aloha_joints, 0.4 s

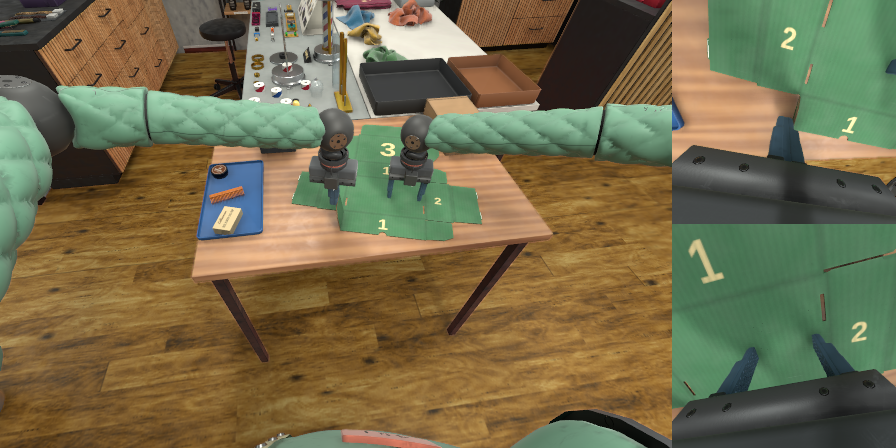R joints 83 47 -105 99 81 -70 67, 771 -260 15, 0 0 -100, -22 -98 0, 76. L joints 85 23 -103 101 83 -76 67, 711 -48 75, 0 0 -100, -22 -97 0, 0. Torso joints 713. Head -5 50. Camera 138 -8 667, 64 -5 -77, -8 -100 0
[1.491, 0.404, -1.804, 1.767, 1.442, -1.326, 1.161, 0.00, 1.442, 0.827, -1.839, 1.732, 1.409, -1.224, 1.170, 0.69, 0.713, -0.079, 0.872]

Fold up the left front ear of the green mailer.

[1.466, 0.323, -1.791, 1.730, 1.426, -1.331, 1.211, 0.00, 1.430, 0.825, -1.844, 1.725, 1.401, -1.211, 1.171, 0.69, 0.712, -0.080, 0.872]
